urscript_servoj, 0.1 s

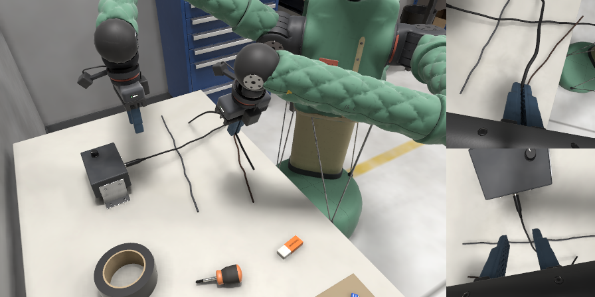R joints -25 126 26 103 120 -79 71, 712 -489 165, 0 0 -100, -71 -71 0, 35. L joints 95 8 -76 90 111 -90 -47, 665 -251 159, -24 -28 -93, -75 66 0, 3. Torso joints 482. Camera 1286 -86 640, -73 -23 -65, -28 96 -2
servoj([-0.4429, 2.1997, 0.4477, 1.7962, 2.1001, -1.3764, 1.2371]) # right
rq_move(173) # right
servoj([1.6553, 0.1448, -1.3178, 1.5675, 1.9288, -1.5695, -0.8138]) # left
rq_move(247) # left
set_torso([0.482])

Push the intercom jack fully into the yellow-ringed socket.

rq_move(255) # left
